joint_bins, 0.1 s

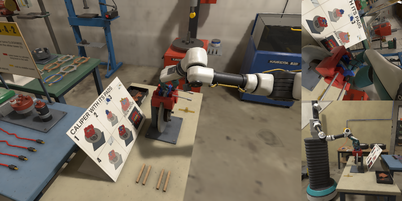R joints 14 54 85 20 -70 8, 449 -657 1038, -15 -44 -88, 95 -31 0, 15, tips 14 31 125, 23 61 126, 6 61 125, -10 42 57, -22 41 51. Torso joints 432. Base. Camera 564 30 1490, -3 -80 -60, -100 6 -4

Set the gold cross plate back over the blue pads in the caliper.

128 128 128 128 128 128 46 128 128 128 128 128 128 128 128 128 128 128 128 128 128 128 128 128 128 128
